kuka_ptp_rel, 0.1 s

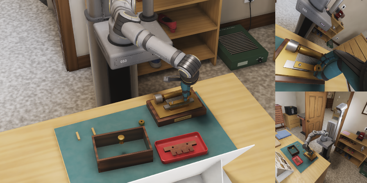R joints 21 74 69 55 -40 98 -122, 520 93 95, 13 -6 -99, -87 47 -14, 19, tips 12 24 105, 20 56 105, 5 55 106. Torso joints 557. Base. Camera 1693 -472 1221, -73 23 -65, 33 94 -3

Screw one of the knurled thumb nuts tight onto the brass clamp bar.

PTP_REL {A1 0.01, A2 -0.04, A3 -0.04, A4 0.05, A5 0.04, A6 -0.03, A7 0.01}
GRIP(0.6)
SET_thumb({thumb_x 0.6, thumb_y 8.5, thumb_z -3.1})
SET_index({index_x -0.6, index_y -4.2, index_z -1.5})
SET_middle({middle_x 0.0, middle_y -4.2, middle_z -1.6})
